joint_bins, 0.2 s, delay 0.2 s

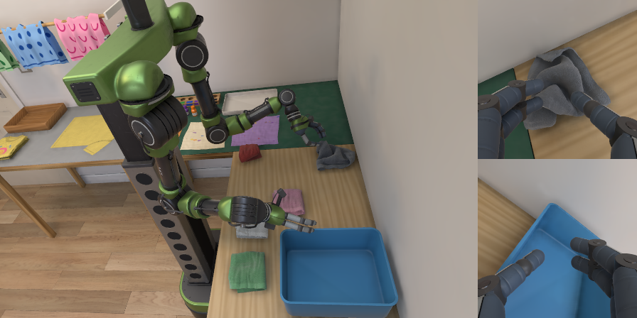R joints 30 -19 135 41 -100 15, 463 -286 209, 89 0 -46, 31 -74 60, 29, tips 0 -23 146, 12 23 147, -12 23 146. L joints 16 -4 112 45 -98 38, 546 229 124, 71 -11 -70, -41 -87 -28, 30, tips 0 24 145, 12 -23 147, -12 -23 147. Torso joints 662. Base. Camera 446 -897 1062, -18 73 -66, 98 9 -17

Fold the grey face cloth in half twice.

115 126 127 135 133 138 58 128 128 128 128 127 128 128 128 128 127 134 122 119 120 107 61 128 128 128 128 128 128 128 128 128 128 128 128 128
